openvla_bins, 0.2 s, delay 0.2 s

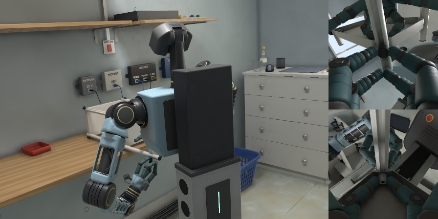R -60 190 1429, -14 84 -53, 59 50 64, 112, tips 19 -92 115, 19 92 115, -19 12 132, -19 -13 132. L -55 236 1389, 52 -82 26, -42 -51 -75, 11, tips 19 14 130, 19 -14 131, -19 -5 128, -19 6 127. Base. Camera 1346, -8 -97 -23

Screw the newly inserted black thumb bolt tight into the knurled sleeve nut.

128 128 128 128 128 128 255 128 128 128 128 128 128 128 128 128 128 128 128 128 128 128 128 128 128 43 128 133 129 128 123 129 128 124 129 128 132 129 128 128 128
